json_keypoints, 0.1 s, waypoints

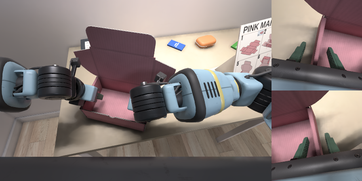R 409 -46 856, 41 -10 -91, -24 -97 0, 45. L 464 170 852, 41 -10 -90, -25 -97 0, 60. Base. Head 0 56. Camera 187 0 1295, 56 0 -83, 0 -100 0
{"right": {"points": [359.6, -34.4, 964.5, 416.9, -14.3, 855.9, 401.4, -77.7, 855.6]}, "left": {"points": [414.8, 182.9, 960.1, 454.4, 131.7, 851.4, 474.2, 209.2, 851.6]}, "base": [0.0, 0.0, 0.000], "head": [-0.001, 0.976]}

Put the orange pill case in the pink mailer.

{"right": {"points": [361.3, -34.4, 980.4, 417.1, -14.5, 871.1, 401.9, -77.9, 871.2]}, "left": {"points": [416.3, 182.7, 975.9, 454.8, 131.5, 866.8, 474.1, 209.2, 866.6]}, "base": [0.5, -0.2, 0.001], "head": [0.001, 0.977]}
